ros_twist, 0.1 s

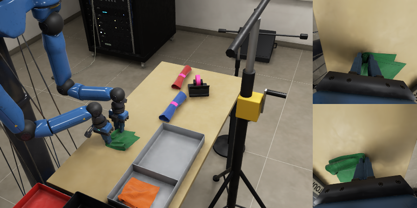R 363 122 18, 9 13 -99, -100 1 -9, 4. L 368 224 17, -6 -7 -100, 100 -1 -5, 22. Base. Camera 1206 -812 1165, -40 69 -60, 89 46 -6

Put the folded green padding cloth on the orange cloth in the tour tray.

right_twist: {linear: {x: 0.000, y: 0.000, z: 0.000}, angular: {x: 0.00, y: 0.00, z: 0.00}}
right_gripper: {position: 0.000}
left_twist: {linear: {x: -0.012, y: 0.000, z: 0.001}, angular: {x: 0.00, y: 0.00, z: 0.00}}
left_gripper: {position: 0.019}
cmd_vel: {linear: {x: 0.000, y: 0.000}, angular: {z: 0.00}}
